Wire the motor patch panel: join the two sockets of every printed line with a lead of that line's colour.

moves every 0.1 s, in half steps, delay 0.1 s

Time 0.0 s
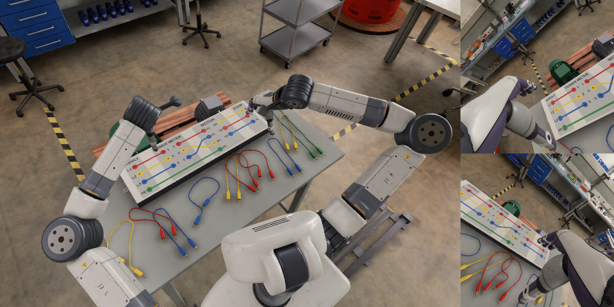C554 R529675410500600500440500580096t515488623i521606624m504606625r487607622l472604602e622633361 L437675391500600500560500420096t515512623i521394624m504394625r487393622l472396602e415659304

hold
E510500
E532500
E557501
E569501
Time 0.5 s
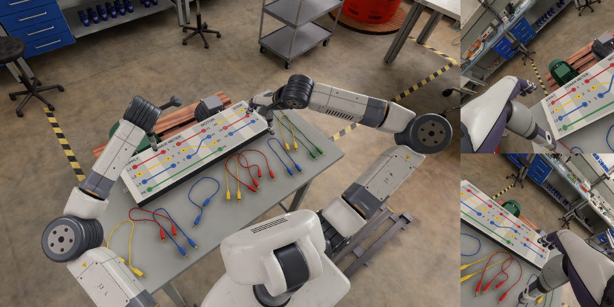C554 R529675410500600500440500580096t515488623i521606624m504606625r487607622l472604602e622633361 L437675391500600500560500420096t515512623i521394624m504394625r487393622l472396602e415659304

E559501
hold
hold
hold
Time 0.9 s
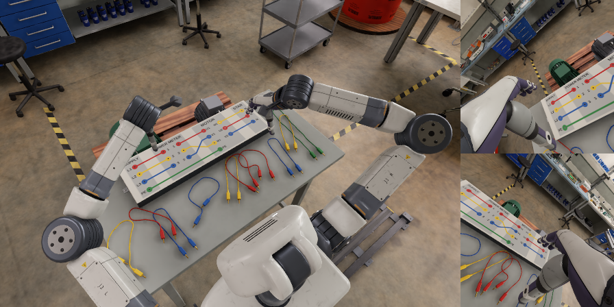C554 R529675409500600500440500580096t515488623i521606624m504606625r487607622l472604602e622633361 L437675391500600500560500420096t515512623i521394624m504394625r487393622l472396602e415659304

hold
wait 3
Lm500501500
Li498500500m500515500r500508501l500501501
Li496500500m500547485r500538496l502520507
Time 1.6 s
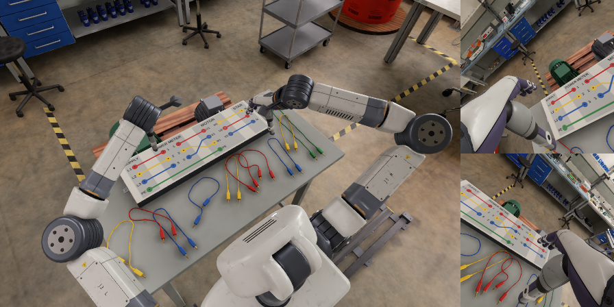C554 R529675409500600500440500580096t515488623i521606624m504606625r487607622l472604602e622633361 L437675391500600500560500420096t515512623i521394624m504395625r487393622l472396602e415659304

Li495500500m501555465r502563471l505552498
Lm502541453r502553450l507562471
Li498500500m502517465r502526452l505541452
Lr501504473
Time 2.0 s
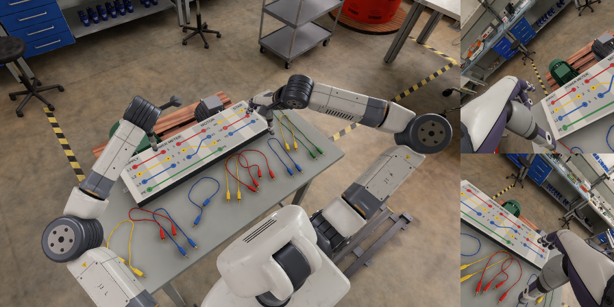C554 R529675409500600500440500580096t515488623i521606624m504606625r487607622l472604602e622633361 L437675391500600500560500420074t515512623i516395624m505452592r489456594l477448599e415659304

Lm501501495l500500483
hold
Rm500499500 Lm500500499r500500499l501500498
Ri498500500m500485500r500492501l500499501
Ri496500500m500453485r500462496l502480507 Ll500499499
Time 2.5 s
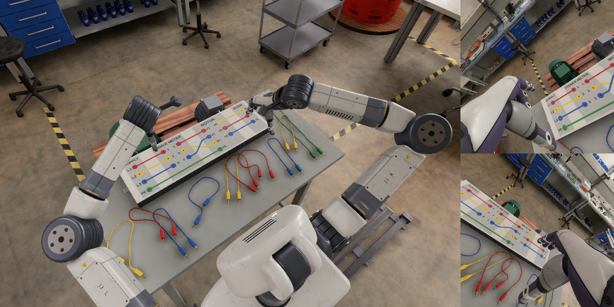C554 R529675409500600500440500580096t515488623i521606624m504606625r487607622l472604602e622633361 L437675391500600500560500420072t515512623i515394624m507456575r490460567l478462561e415659304

Ri495500500m501445465r502437471l505448498
Rm502459453r502447450l507438471
Ri498500500m502483465r502474452l505459452
Rm501495483r501496473l502487464
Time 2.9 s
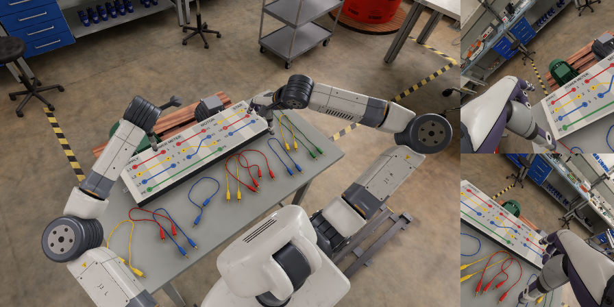C554 R529675409500600500440500580074t515488623i516604624m505548592r489544594l477552599e622633361 L437675391500600500560500420072t515512623i515394624m506456574r490460566l478461560e415659304

Rl500500483
Rr500500497
R500496500m500500499l500501497 L500496500
R500482500r500500499l501500498e500482500 L500482500e500482500
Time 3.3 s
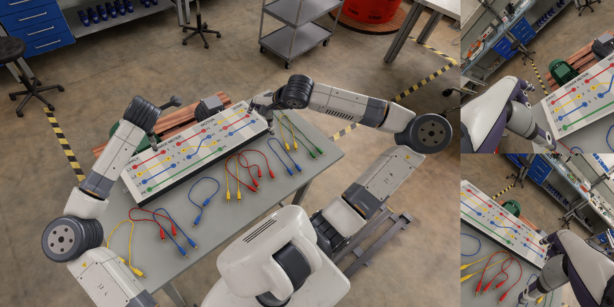C554 R529675409500600500440500580072t515488623i515605624m506543575r490540567l478538562e622633361 L437675391500600500560500420072t515512623i515394624m506456574r490460566l478461560e415659304

R500468500l501500499e500466500 L500468500e500466500
R500464500e500462500 L501464498e498462499
R501474498e500472500 L501474498e500474500
R500488500e502486501 L500488500
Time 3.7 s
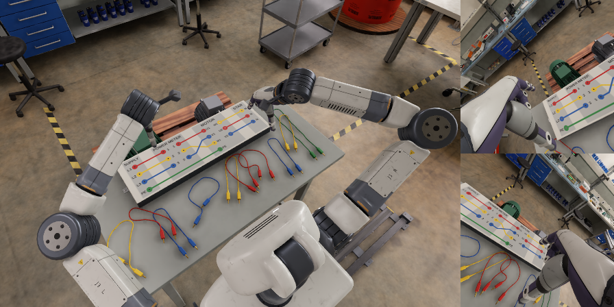C554 R529669410500600500440500580072t515488623i515605624m506544574r490540566l479539560e622627361 L437669391500600500560500420072t515512623i515394624m506456574r490460566l478461560e416653304

hold
hold
hold
hold
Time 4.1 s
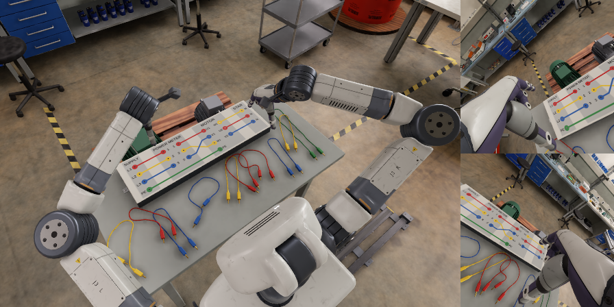C554 R529668410500600500440500580072t515488623i515605624m506544574r490540566l479539560e622625361 L437668391500600500560500420072t515512623i515394624m506456574r490460566l478461560e415652304

hold
R502500501
R508504506498502503500
R516508509494504505500
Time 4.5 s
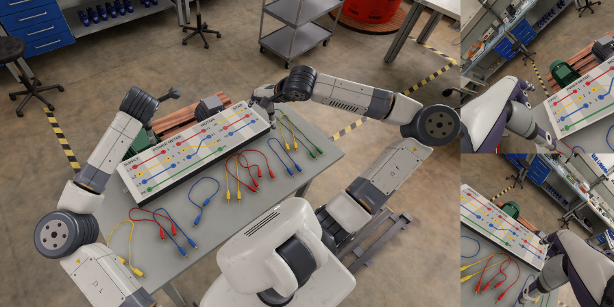C554 R529668410500600500440500580072t515488623i515605624m506544574r490540566l479539560e622625361 L437667391500600500560500420072t515512623i515394624m506456574r490460566l478461560e415652304

R523512512491504508500
R529516514490504510500e527538500
R532524517486504512500e527546500
R531530515482504514500e531560505
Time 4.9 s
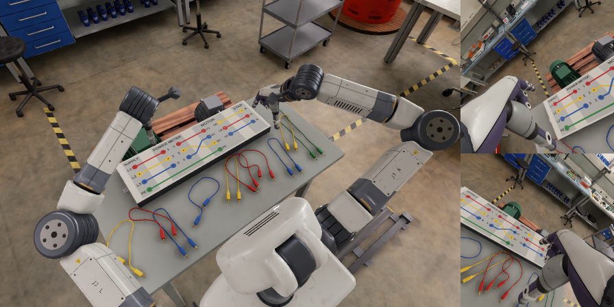C554 R534670412494600494443501582072t515488623i515605624m506544574r490540566l479539560e627632361 L437668391500600500560500420072t515512623i515394624m506456574r490460566l478461560e415652304

R528540516480502517500e530572510
R524548515478500519500e526578512
R516556512476496519500e521594518
R502562507474492521500e510598523
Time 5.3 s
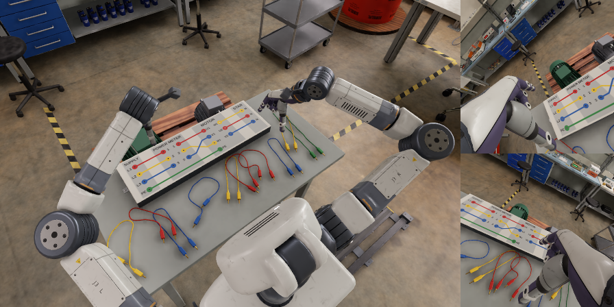C554 R539678415481596480444506582072t515488623i515605624m506544574r490540566l479539560e633647363 L437667391500600500560500420072t515512623i515394624m506456574r490460566l478461560e415652304

R487570500474488521500e500602527
R472572494474484521500e485604534
R454572488476478519500e471608539
R439574482478474519500e457602541
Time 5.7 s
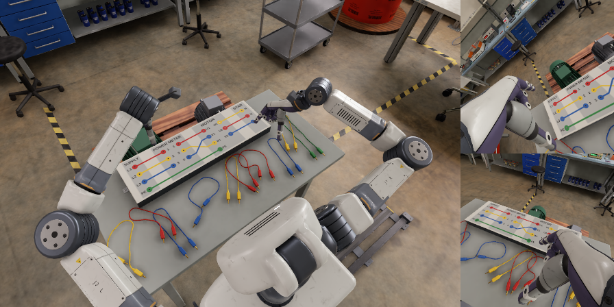C554 R537692414469586460435512575072t515488623i515605624m506544574r490540566l479539560e633669369 L437667391500600500560500420072t515512623i515394624m506456574r490460566l478461560e415652304

R420568473481468518500e442596544
R410562463484464515500e429590545
R400552453486462515500e418580544
R393544443489460514500e409566542
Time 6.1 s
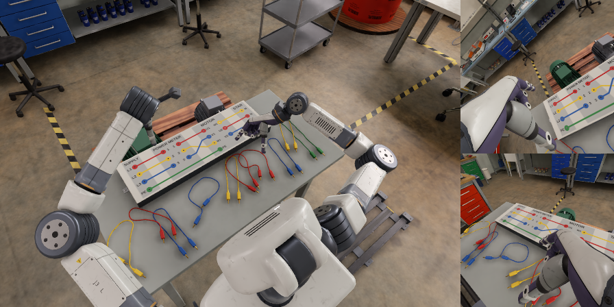C554 R521707408470575440418512556072t515488623i515605624m506544574r490540566l479539560e621691379 L437668391500600500560500420072t515512623i515394624m506456574r490460566l478461560e416652304

R392536434493456512500e400554540
R393530430497454510500e395544537
R399522428500456510500e396532532
R406518425501458508500e398520526
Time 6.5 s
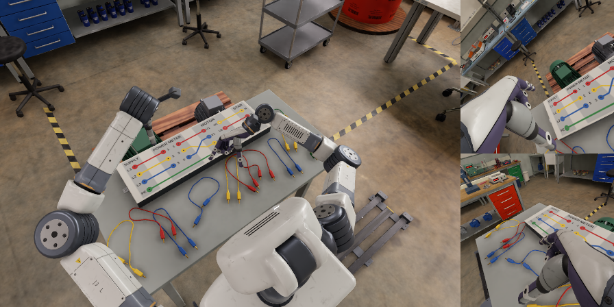C554 R501714396483569430405507530072t515488623i515605624m506544574r490540566l479539560e599703387 L437667391500600500560500420072t515512623i515394624m506456574r490460566l478461560e415652304

R418514429505460506500e404510521
R429512432508462506500e411504516
R441510439509466504500e420500510 L500500500
R449506445509470504500e428498506
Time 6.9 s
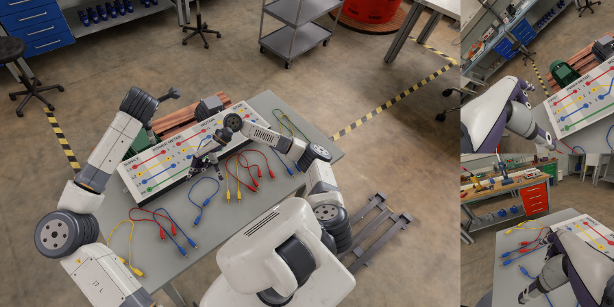C554 R480719378505571429400501494072t515488623i515605624m506544574r490540566l479539560e578706392 L437668391500600500560500420072t515512623i515394624m506456574r490460566l478461560e415652304

R457506453508474503500e439494505
R467506463508478503500e450494503
R476504472506484502500e464494501
R484502481504490501500
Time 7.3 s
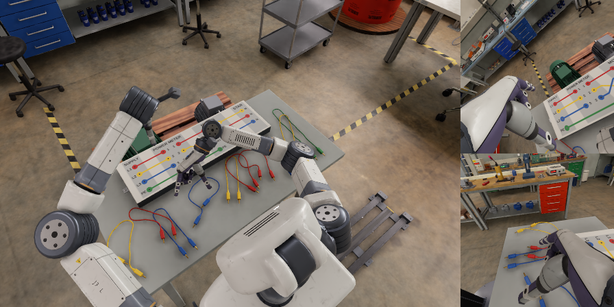C554 R472720368516575435403500476072t515488623i515605624m506544574r490540566l479539560e564705393 L437668391500600500560500420072t515512623i515394624m506456574r490460566l478461560e416652304

R493502490
hold
R500500500500500500500
hold
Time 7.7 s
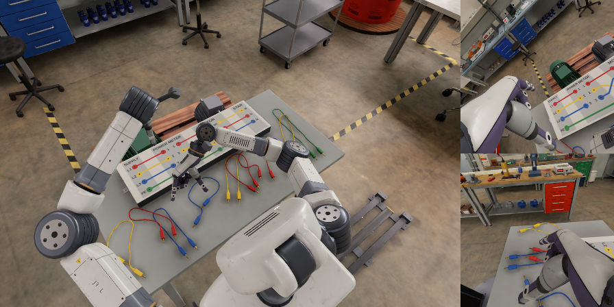C554 R469721365520577439405500469072t515488623i515605624m506544574r490540566l479539560e560705393 L437667391500600500560500420072t515512623i515394624m506456574r490460566l478461560e415652304

hold
R495516496t500508502i500493502 L500508493500506497500t500492502i500507502
R490534493t500512501i500489501 L501520486499512494500t500488501i500511501
R482560487t500511501i500488501 L501538476497520490500t500489501i500512501
R476580482t500511500i500488500 L499550467497528488500t500489500i500512500
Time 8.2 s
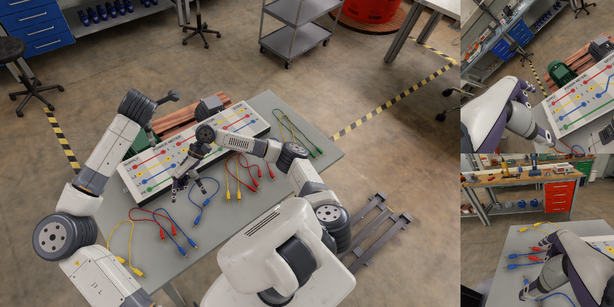C554 R468724364520576439405500469062t515495625i515598626m506544574r490540566l479539560e560706393 L438669390502600500556499417062t515505625i515401626m506456574r490460566l478461560e414654302

R477578480t500511500i500488500 L500558463495532486500t500489500i500512500
R482562487t500511500i500488500 L503560460496534485500t500489500i500512500
R490536493t500511500i500488500 L505562459495534484500t500489500i500512500
R497516498t500510500i500488500 L504562461495534484500t500490500i500512500
